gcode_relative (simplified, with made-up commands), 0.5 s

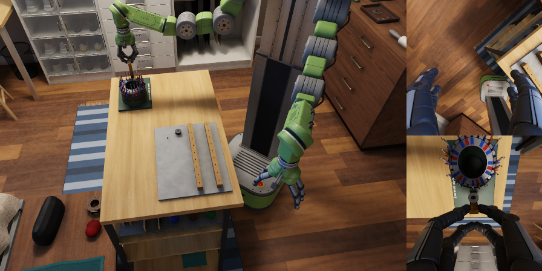R 358 -622 1004, 0 0 -100, 70 -71 0, 9, tips 19 -13 146, 18 12 146, -18 5 145, -18 -5 145. L 654 346 1038, 0 0 -100, 0 -100 0, 126, tips 18 74 147, 18 -74 147, -18 -74 147, -18 74 147. Base. Camera 1251 463 1908, -55 -39 -74, -58 82 0

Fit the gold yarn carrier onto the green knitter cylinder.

T1 G91 G1 X1.6 Y4.2 Z-10.4 A-0.8 B0.1 C-0.1 S0.0
